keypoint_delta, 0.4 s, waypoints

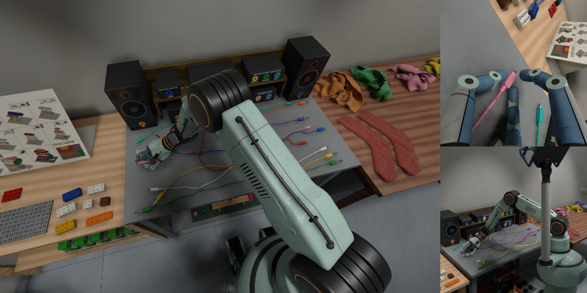R -332 692 361, -81 55 -21, -46 -39 80, 23, tips 0 -20 147, 16 10 147, -17 10 147. Base. Head -15 58. Camera 714, 0 85 53, 100 0 0

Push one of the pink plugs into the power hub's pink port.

R500505500498498504502501497t500502500i497499500m502499500 B500500500 E501500
